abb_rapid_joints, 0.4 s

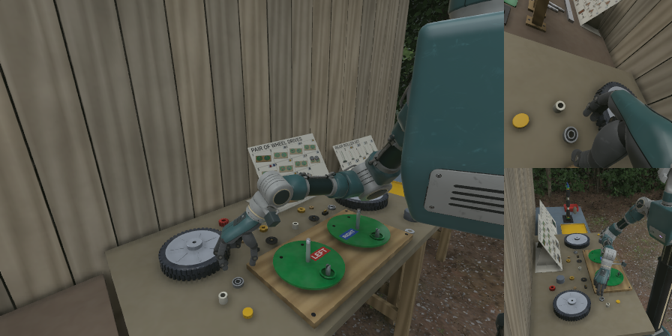R joints 27 32 -56 114 26 -67 25, 449 11 70, -1 0 -100, 80 60 -1, 55, tips 15 11 124, 24 81 126, 6 81 125, -10 40 66, -22 39 60. Torso joints 781. Base. Camera 96 418 501, 55 -77 -31, -82 -57 -5
MoveAbsJ [27.4,32.1,-55.8,113.8,26.0,-67.0,25.5], vmax, fine, tool0;
g_MoveTo 55.2;
Set_thumb [15.2,10.9,124.3];
Set_index [23.6,81.0,125.6];
Set_middle [6.0,81.2,125.4];
Set_ring [-10.0,39.8,66.1];
Set_little [-21.6,39.0,59.7];
Set_torso [781.1];
Set_base [0.0,0.0,0.0];

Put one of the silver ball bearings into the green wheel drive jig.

MoveAbsJ [22.3,29.2,-55.4,111.8,15.7,-67.4,33.9], vmax, fine, tool0;
g_MoveTo 43.0;
Set_thumb [15.1,17.1,123.8];
Set_index [23.6,76.9,125.1];
Set_middle [5.9,77.5,124.9];
Set_ring [-10.0,40.4,65.6];
Set_little [-20.6,39.0,59.2];
